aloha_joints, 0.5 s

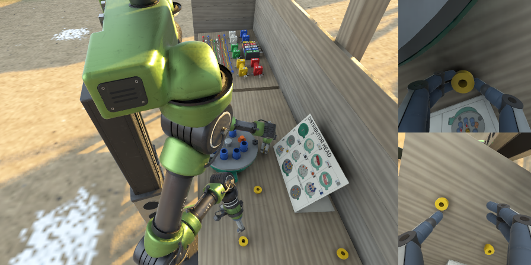R joints -40 -41 120 -36 -95 -64, 189 -217 934, 1 1 -100, -28 96 0, 80, tips 0 -49 145, 12 48 146, -12 48 146. L joints -14 14 57 -42 -56 -100, 558 165 844, 0 0 -100, 69 72 1, 29, tips 0 22 143, 12 -24 146, -12 -24 146. Torso joints 827. Base. Camera 16 -561 1888, 13 68 -72, 96 -26 -7
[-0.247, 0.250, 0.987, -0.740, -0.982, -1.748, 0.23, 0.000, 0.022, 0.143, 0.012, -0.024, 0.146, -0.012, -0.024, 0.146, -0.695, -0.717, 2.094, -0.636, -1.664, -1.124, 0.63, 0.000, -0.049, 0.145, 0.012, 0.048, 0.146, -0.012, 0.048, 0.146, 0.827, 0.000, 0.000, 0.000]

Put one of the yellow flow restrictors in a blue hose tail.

[-0.242, 0.188, 1.253, -0.652, -1.141, -1.910, 0.11, 0.000, -0.013, 0.124, 0.012, 0.008, 0.132, -0.012, 0.008, 0.132, -0.697, -0.718, 2.095, -0.635, -1.664, -1.122, 0.63, 0.000, -0.049, 0.145, 0.012, 0.048, 0.146, -0.012, 0.048, 0.146, 0.827, 0.000, 0.000, 0.000]
